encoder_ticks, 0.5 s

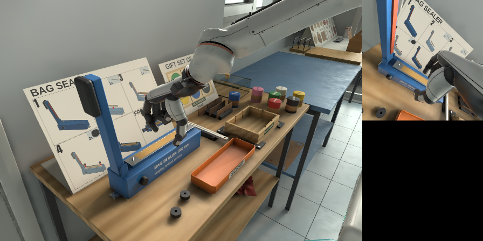R joints -26 17 103 -41 34 41, 657 251 824, -1 0 -100, 100 0 -1, 39, tips 22 22 174, 23 102 160, 8 62 106, -14 57 94, -30 55 85. Torso joints 346. Camera 230 710 1222, 55 -68 -49, -77 -63 2
1751,2247,3222,1587,2433,2517,39,22,22,174,23,102,160,8,62,106,-14,57,94,-30,55,85,346

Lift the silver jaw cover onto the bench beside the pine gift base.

1788,2282,3202,1600,2396,2498,28,22,31,161,23,98,156,8,62,104,-14,57,93,-30,55,84,346
